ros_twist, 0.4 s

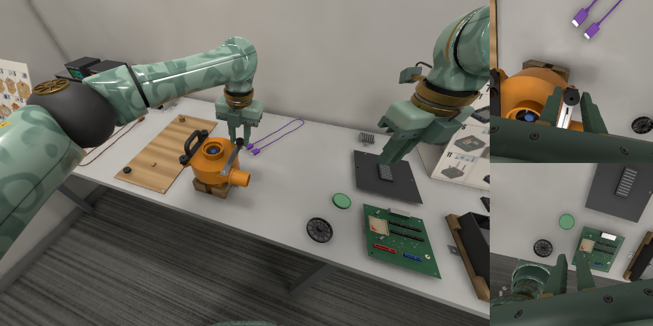R 441 -302 1019, 0 -2 -100, 17 -99 2, 14. L 583 14 945, 0 1 -100, -32 -95 -1, 29. Base. Head 0 48. Camera 178 0 1293, 67 0 -74, 0 -100 0

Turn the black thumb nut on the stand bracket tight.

right_twist: {linear: {x: 0.000, y: 0.000, z: 0.000}, angular: {x: 0.00, y: 0.00, z: 0.00}}
right_gripper: {position: 0.014}
left_twist: {linear: {x: 0.001, y: -0.001, z: 0.001}, angular: {x: 0.00, y: -0.01, z: 2.01}}
left_gripper: {position: 0.029}
cmd_vel: {linear: {x: 0.000, y: 0.000}, angular: {z: 0.000}}
head: {pan: 0.00, tilt: 0.00}
